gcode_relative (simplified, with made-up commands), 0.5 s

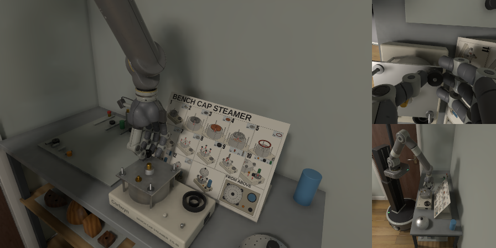R 523 36 940, 0 0 -100, 89 45 0, 22, tips 0 -22 175, 30 16 176, 0 23 178, -30 16 176. Base. Camera 282 -511 1342, 51 73 -45, 84 -54 7

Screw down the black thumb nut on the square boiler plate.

G91 G1 X0.2 Y0.9 Z-0.5 A-0.1 B0.2 C-58.4 S8.0
M100 (thumb) 0.0 -5.4 1.6
M100 (index) 0.0 2.9 0.9
M100 (middle) 0.0 3.1 0.9
M100 (ring) 0.0 3.3 1.1
